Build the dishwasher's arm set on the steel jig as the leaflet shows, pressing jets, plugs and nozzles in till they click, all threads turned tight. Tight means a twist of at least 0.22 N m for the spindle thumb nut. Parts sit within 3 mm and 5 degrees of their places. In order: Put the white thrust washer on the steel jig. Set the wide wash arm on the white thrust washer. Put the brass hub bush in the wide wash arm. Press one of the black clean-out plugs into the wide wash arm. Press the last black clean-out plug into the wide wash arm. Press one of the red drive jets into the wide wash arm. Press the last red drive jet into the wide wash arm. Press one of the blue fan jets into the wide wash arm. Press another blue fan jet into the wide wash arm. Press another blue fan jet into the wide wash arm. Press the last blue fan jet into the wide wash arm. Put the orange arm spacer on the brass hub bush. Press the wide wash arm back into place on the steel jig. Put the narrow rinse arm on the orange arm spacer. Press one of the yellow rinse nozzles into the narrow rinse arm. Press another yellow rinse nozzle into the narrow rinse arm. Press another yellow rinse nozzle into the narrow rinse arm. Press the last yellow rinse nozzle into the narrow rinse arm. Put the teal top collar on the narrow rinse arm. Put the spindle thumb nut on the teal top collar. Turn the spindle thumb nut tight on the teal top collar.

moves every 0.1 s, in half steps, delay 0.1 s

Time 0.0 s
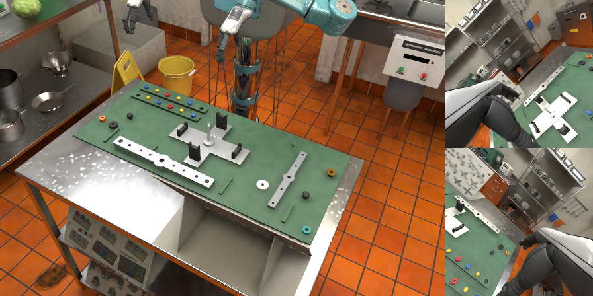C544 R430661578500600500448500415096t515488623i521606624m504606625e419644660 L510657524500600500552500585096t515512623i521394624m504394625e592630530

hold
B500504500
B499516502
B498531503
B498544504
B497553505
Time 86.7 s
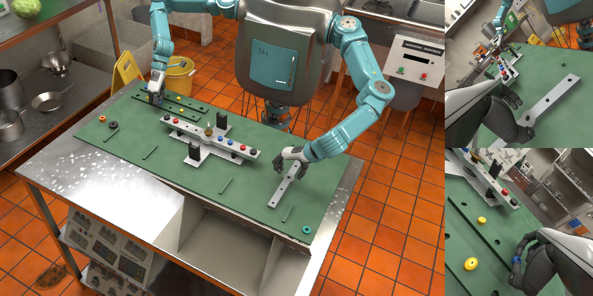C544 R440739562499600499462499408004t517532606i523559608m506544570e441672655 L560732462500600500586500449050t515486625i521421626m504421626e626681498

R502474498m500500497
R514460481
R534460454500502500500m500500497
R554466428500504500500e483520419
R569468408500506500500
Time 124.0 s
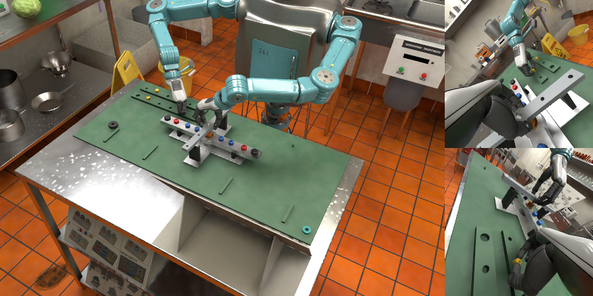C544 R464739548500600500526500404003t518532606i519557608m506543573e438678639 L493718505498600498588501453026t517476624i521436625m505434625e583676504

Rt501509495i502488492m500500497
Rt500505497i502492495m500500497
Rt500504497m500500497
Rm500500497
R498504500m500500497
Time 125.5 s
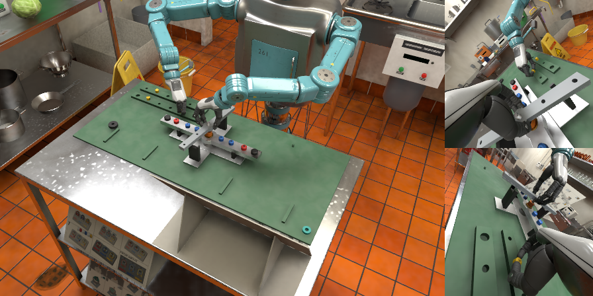C544 R464739548500600500526500404003t518533606i518558609m506545563e438678639 L493717505499600498588500453027t514475624i521435625m505432625e583675504

hold
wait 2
L498506500
L498514500
L500518498
L500516498
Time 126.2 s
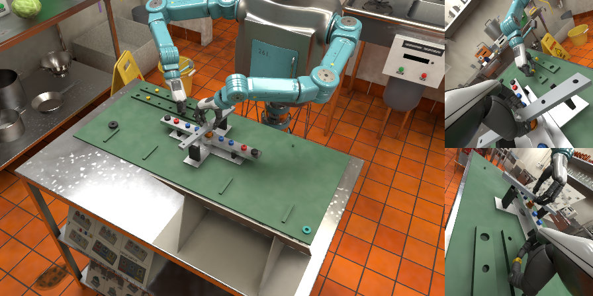C544 R464739548500600500526500403003t518533606i518558609m506545563e438677639 L493718505499600498588501453027t514475624i521436625m505432625e583675504

hold
hold
L500502498t503472490m500512496
L500492498
L498490498
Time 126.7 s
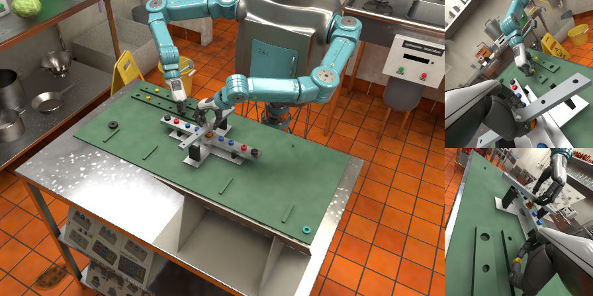C544 R464739548500600500526500404003t518533606i518558609m506545563e438678639 L493717505498600498588500453026t514475624i521436625m504432625e583675504

hold
hold
hold
hold
Rt500511494i504483488 L500508500
L500516500
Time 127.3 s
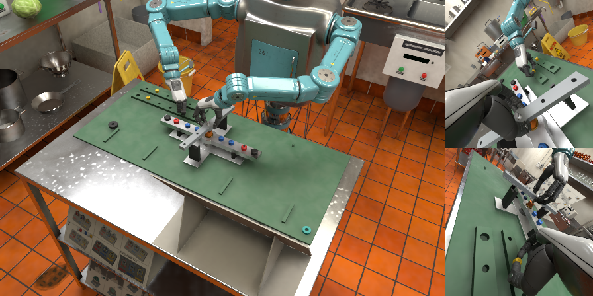C544 R464739548500600500526500403003t519533606i518558609m506545563e438677639 L493716505499600498588500453026t515475624i521435625m504432625e583675504

L500518498
L498516498
hold
hold
L500506498
L500498498
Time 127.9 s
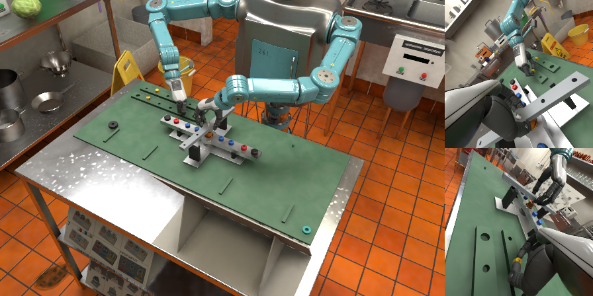C544 R464739548500600500526500403003t518533606i518558609m506545563e438678639 L493718505498600498588501453026t514476624i521436625m504433625e583676504

L498494498500496500500
L498492500502492500500
L498494500500488500500
L498496500500484500500
L498498500500484500500
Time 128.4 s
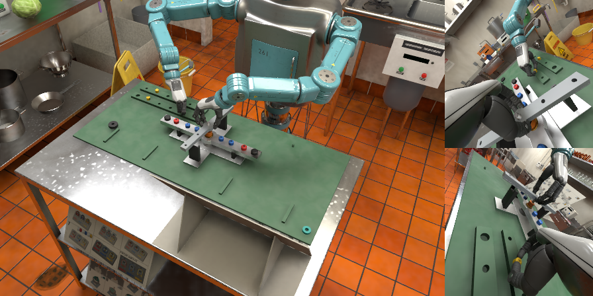C544 R464739548500600500526500403003t518533606i518558609m506545563e438678639 L493717505499600499590501457026t515475624i521436625m504432625e584675503

L498500500500488500500
hold
hold
Lt503472491
hold
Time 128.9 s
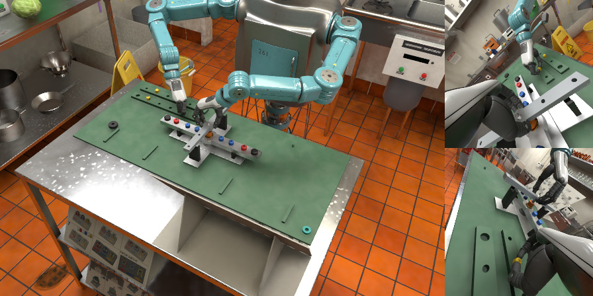C544 R464739548500600500526500403003t518533606i518558609m506545563e438677639 L493716505499600498594501465026t515476624i521436625m504432625e585675503

hold
Rt499511495i504483487
hold
hold
hold
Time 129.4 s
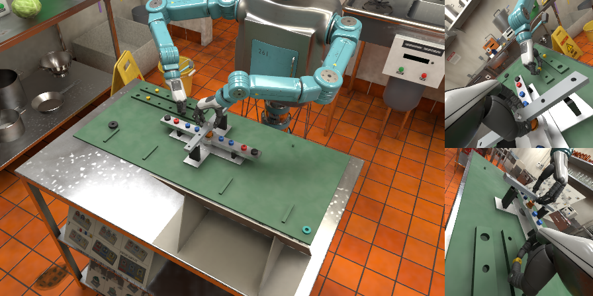C544 R464739548500600500526500403003t518533606i518558608m506545563e438677639 L493716505499600498594501465026t515476624i521436625m504433625e585675503

L498504498
L498508498500502500500
L500510498
L500512500e500500500
L498512500e500498500
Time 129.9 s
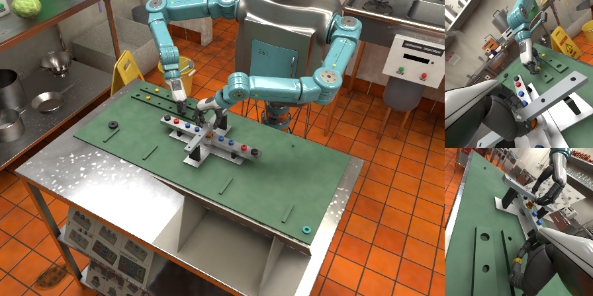C544 R464739548500600500526500403003t518533606i518558608m506545563e438677639 L493718505499600499593501464026t515476624i521436625m504433625e585675503

L498510500
L500508498
L500506498
hold
hold
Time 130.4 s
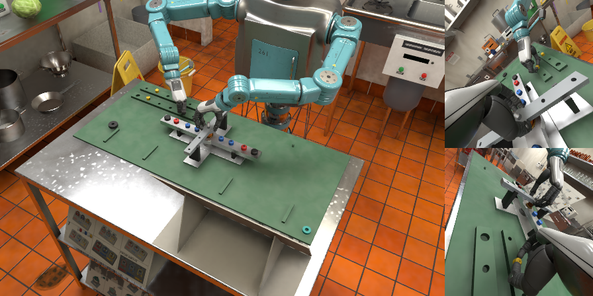C544 R464739548500600500526500403003t518533606i518558608m506545563e438677639 L493720505498600498593501464026t515476624i521436625m504433625e585676503

R498486498 Lt501479494i499512496m501509497
R500468490 L498504500t500493499i500504499m500503499
R504454464t500510495i504485489 Lt500501500i500499500m500499500
R512454435500498500500t500505497i503488492 L500502498t500501500
R516456405500496500500t499503498i502491494 L502490500t500501500i500498500m500498500
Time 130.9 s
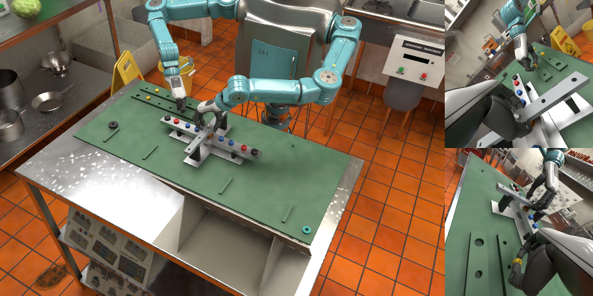C544 R465733545500600500526500403004t517533607i518558608m506545563e438677636 L492720505498600498593501464029t515478624i521435625m504432625e585676503

R518456387500494500500 L507476506500498500500t500501500i500498500m500497500
R520456379500492502500i502490493 L526470524500492500500t500504500i500493500m500494500
R522458378500492502500t500506497i503489492e528488379 L548478545502484498500t500507500i500489500m500491500
R522462378498492500500t500507496i503488491 L565486561502476498500t500506500m500493500
R522466378498492500500t500509495i501487491 L569490568502470498500t500503500
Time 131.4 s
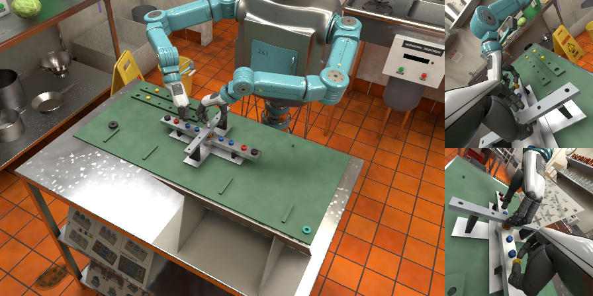C544 R469722516500600500532500405004t517532607i520557608m506545563e441677607 L498715509499600499595500470041t515482624i521427625m504425626e592673500

R520470377498492502500t501511494i499487491 L563494560502476498500
R520474379498494502500t502513493i502485490 L549500547502484498500e539492492
R518480389498496502500 L527512526e521500496
R514488407498496502500 L510522510e508508500
R508504436t502513492 L501518504
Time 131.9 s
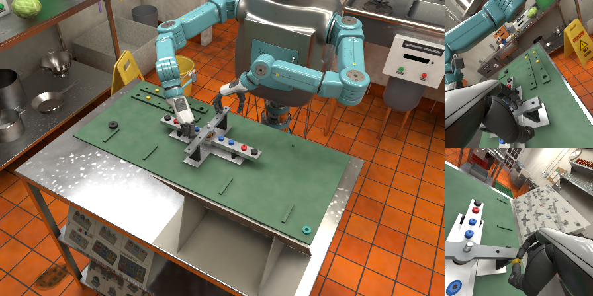C544 R475714485501600500538500408004t516532608i519557607m506545563e460672577 L512715523500600499599500488048t515485624i521422625m504421626e604671497

R504514464
R499512484
Rt502512493i503487492
Rt501507495i502490494 Li500499500
Rt500504497i501493496
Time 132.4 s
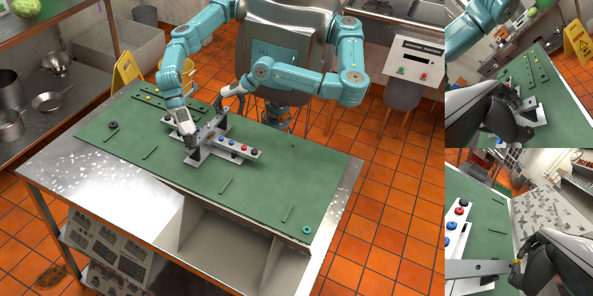C544 R477715475500600500539500408004t517532608i519557607m506545563e471671567 L512717523499600499599500488048t515485624i521422625m504422625e605672497

Rt500504496
Ri501493496 Li501499501
hold
hold
hold
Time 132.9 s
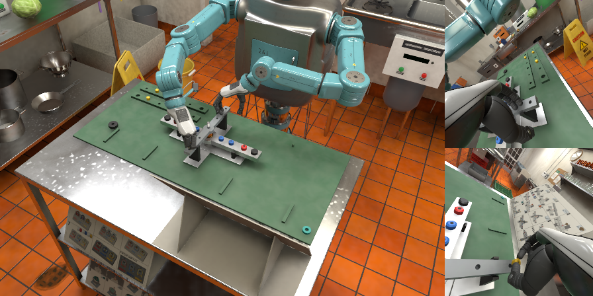C544 R476715475500600499539499408004t518532608i519557607m506545563e471671567 L512716523499600499599501488048t515485624i521422626m504421625e605672497

hold
R500498500 Li500498500
hold
hold
hold
R502504500500500508500
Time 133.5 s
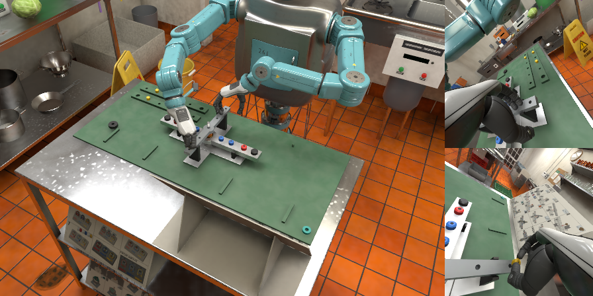C544 R477715475500600499539499408004t518532607i519557607m506545563e471671567 L512716523499600500599501488048t515485624i521422626m504421625e605672497

R504510499501500515500 Lm500501500
R502512498502500511500
R500514498
R498512500
R500510500 Li500498500
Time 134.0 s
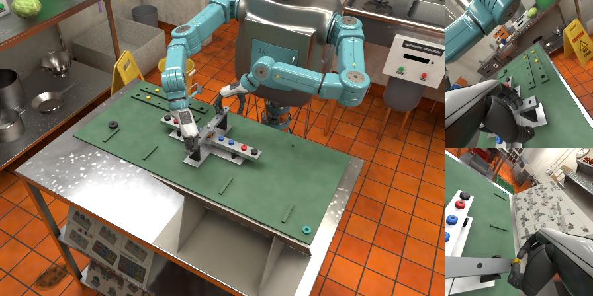C544 R477717475493600500539503408004t518532607i519557607m506545563e471671567 L512716523499600500599501488048t515485624i521422626m504422625e605672497

Rt500506496i502491496
R500508500t500508495i502490494
Rt500509494i502488493
Rt500511493i502487492 Li501499500
Rt501512492i503486491
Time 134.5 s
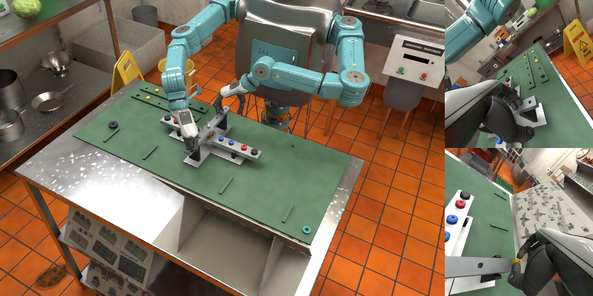C544 R477718475493600500539503408004t518532607i519557608m506545563e471671567 L512716523499600500599501488048t515485624i521421625m504422625e605672497

R500512500t502518489i504481487 Lm500499500
R498520500t502519488i504480486
R498526500i505480486
R500530500 Li500501500
R500530500
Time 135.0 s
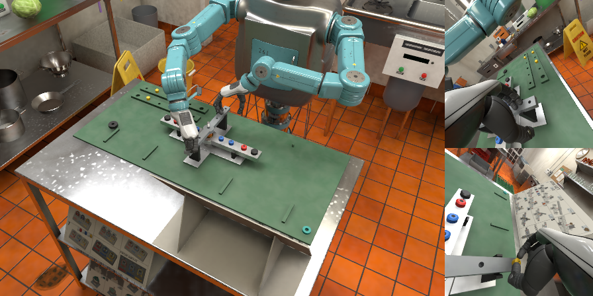C544 R477719475493600500539502408004t517532607i519557607m506545563e472672567 L512716523499600499599500488049t515485624i522420625m504421625e605672497

Rt503520487
R500522500
R500516500 Li499501500
R500508500
R500500500
R500496500 Li500501500
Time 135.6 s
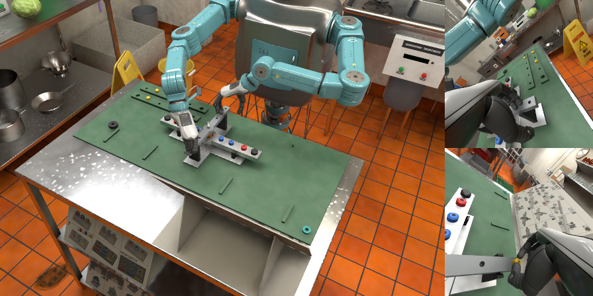C544 R477719475493600500539503408003t517533607i518558607m506545563e472672567 L512717523499600500599501487049t515485624i521421625m504421625e605672497

R500496500
Rt502517489i504483489 Li500501500
Rt502513491i503486492m500501498
Rt501508494i502490495
Rm500500499
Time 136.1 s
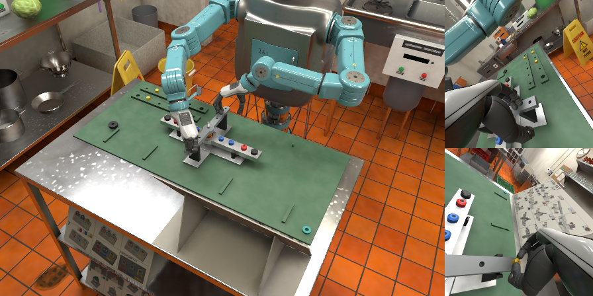C544 R477719475493600500539503408003t518533608i518557608m506545562e471672567 L512717523499600500599501487048t515485624i521422625m504421625e605672497

Rm500500501
hold
hold
R500502498t500504497i501495497 Lm500501500
R500504498t500500501i500499500m500500499
Rt500499500i500501500
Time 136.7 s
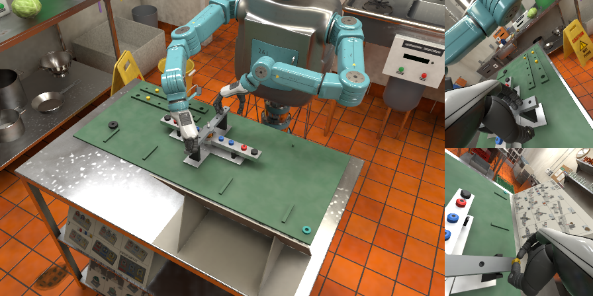C544 R477719475493600500539503408004t518533607i519557608m506546562e471672567 L512717523499600500599501487048t515485624i521422625m504422625e605672497

R500500500t500498500i500502500 L500502498
R499488506t500497500i500503500 L497484493m500499500
R497474516t500497500i499504500m500500501 L491466484
R490476547500498500500t500493501i499508500m500499505e437494546 L473458455500496500500
R484492585500496500500t500496499m500498508e408504578 L453466423500492500500
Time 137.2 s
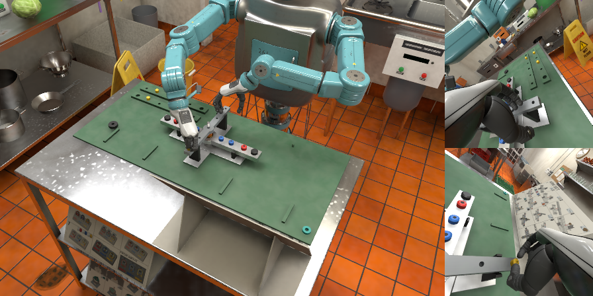C544 R477716476493600500539503408009t518529608i518560608m506546561e469671569 L511713522500600500599500487048t515485624i521422625m504422625e604670497

R476508613500494498500t499498499m500500507e400514603 L439480401500490500500i500499500
R475514628501490496500m500500506e412520614 L435492392500488500500
R476520634503488495500m500499505e425518619 L437506392500488500500
R476522634503486495500m500499504 L440516397498490502500
R476524632503486495500t500501500 L449524413498492502500
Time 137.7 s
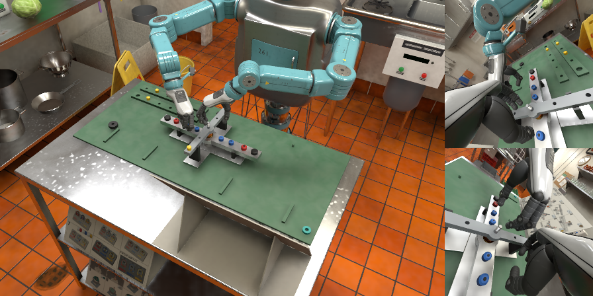C544 R471717505494600499545502411015t517525607i518567608m506544572e446674595 L497709497501600501600499496048t515485624i521422625m504421625e591668500

R476524632501486494500 L462528437498494502500
R476528632503486497500m500500501 L481532465
R476530630503486497500 L493532486
R477532628503486495500 L498522498
R477532626501488494500
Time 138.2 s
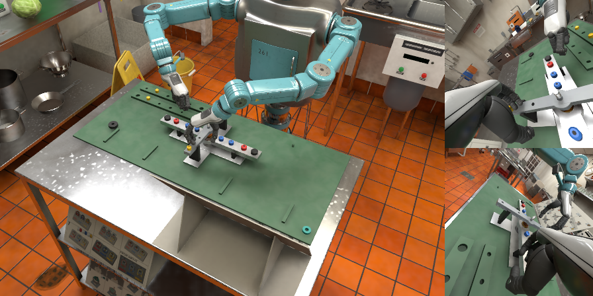C544 R465724539497600499555501417014t517526607i518567608m506543574e437676628 L488716483500600500600500500048t515485624i521422625m504421625e579671506

R478532614501490496500
R482534594 L500504500
R487534561
R493530531
R496518511
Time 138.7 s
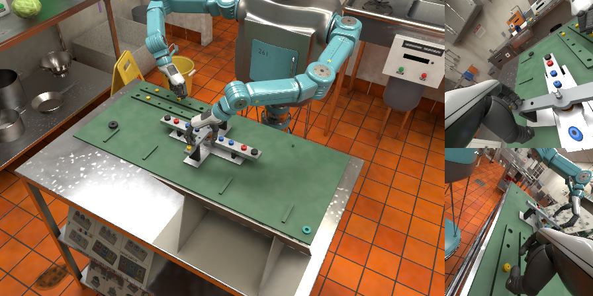C544 R460733566500600499561500421014t517526607i518567608m506543574e440672653 L488717483499600500600501501048t515485624i521422625m504421625e579672505

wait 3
Lm500500501
hold
hold
R502510498500498500500t501505500i501495500
R502518498
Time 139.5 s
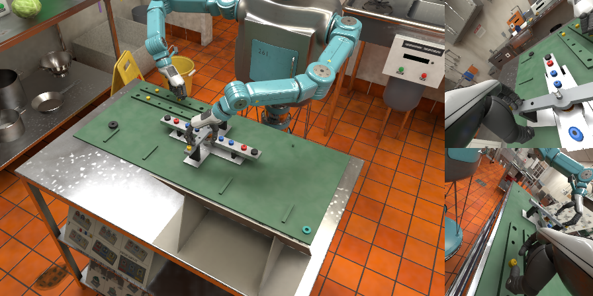C544 R459735567500600500561500421014t517526607i518567608m506543574e440671654 L488716483499600500600501501048t515485624i521422625m504422625e579672505

R502520498i500495500
R500516500i500495500
R500510500t500502500i500495500
Ri501494500
Rt500499499i500499499
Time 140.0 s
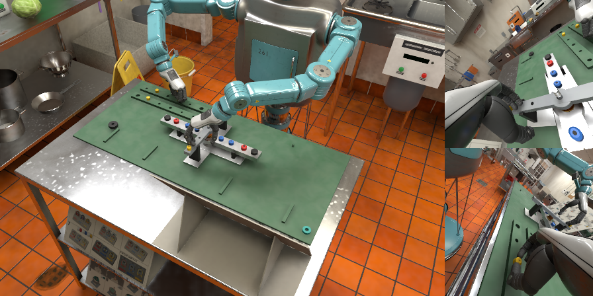C544 R460739567500600500562500421004t518532607i518559608m506543574e440673653 L488716483499600500600501500048t515485624i521422625m504422625e579672505

Rt500504497i501495497m500500498 Lm499500500
Rt501511494i502490493m500500497
Rt502515493i503487492m500500497
Rm500500497 Lm500499500
Rt501511495i502488494m500500497
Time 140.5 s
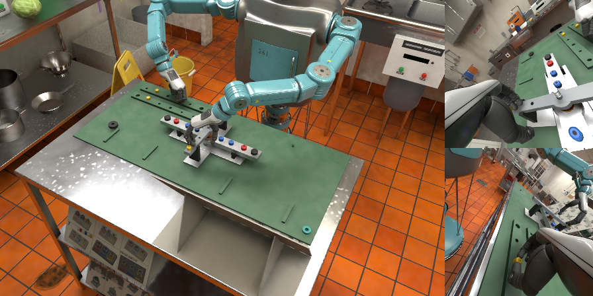C544 R460739567500600500562500421003t518533606i518558608m506544571e440673653 L488717483499600500600501500048t515485624i521421625m504422625e579672505

Rt501507497i502492496m500500497
R500490498t500506497m500500497
R502474498m500500497 Li500501500
R517464487m500500497
R542462468502498500500
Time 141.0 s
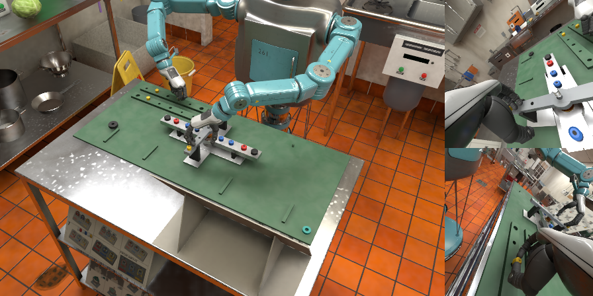C544 R460735567500600500562500421003t518533606i519558608m507544567e440672653 L488717483499600500600501500048t515485624i521421625m504422625e579672505

R567458447500496500500m500500497e488512442
R584456432500492500500e485512419 Lm501499500
R592456425500492500500e486512401
R596458424500490500500t501506497m500501499
R596460424500490498500
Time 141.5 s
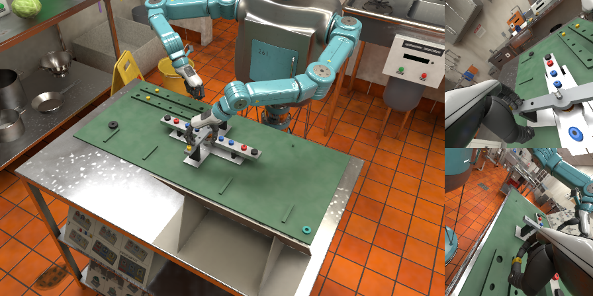C544 R480724551499600500566501425003t518533606i519558608m507544563e437675637 L488717483499600500600501501048t515485624i521422625m505421625e579672505

R596460424498492498500 Lm500500501
R589464427498492500500
R579472435
R561484452500496500500 Lm499500500
R539496470
